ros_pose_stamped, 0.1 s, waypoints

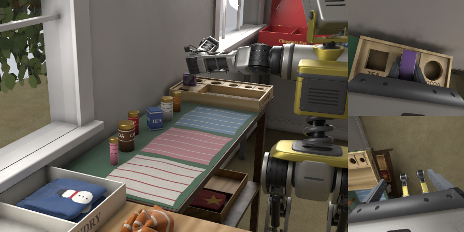R 466 14 271, 0 0 -100, 0 -100 0, 110. L 476 604 62, 6 49 -87, 99 -12 0, 28. Base. Camera -1630 16 678, 90 28 -34, 30 -95 1
right_pose: {position: {x: 0.4657, y: 0.0137, z: 0.2714}, orientation: {x: -1.000, y: 0.000, z: 0.000, w: 0.000}}
right_gripper: {position: 0.1100}
left_pose: {position: {x: 0.4756, y: 0.6040, z: 0.0621}, orientation: {x: -0.722, y: -0.643, z: -0.192, w: 0.170}}
left_gripper: {position: 0.0279}
base: {forward: 0.0000, left: 0.0000, turn_left: 0.000}

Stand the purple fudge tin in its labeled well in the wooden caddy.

right_pose: {position: {x: 0.4661, y: 0.0127, z: 0.2716}, orientation: {x: -1.000, y: 0.000, z: 0.000, w: 0.000}}
left_gripper: {position: 0.0419}
base: {forward: -0.0001, left: 0.0000, turn_left: 0.000}
